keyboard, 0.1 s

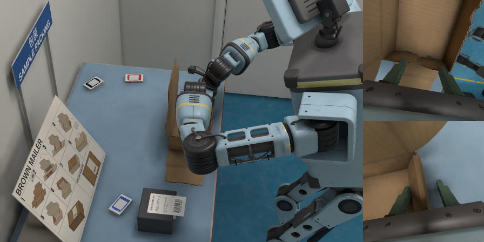R 85 1398 1567, -46 89 5, 11 0 99, 56. L 80 1355 1348, 1 100 1, 99 -1 -14, 70. Base. Camera 1435, 2 69 72, 100 -3 0

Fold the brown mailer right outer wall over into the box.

R> x1 L> z2
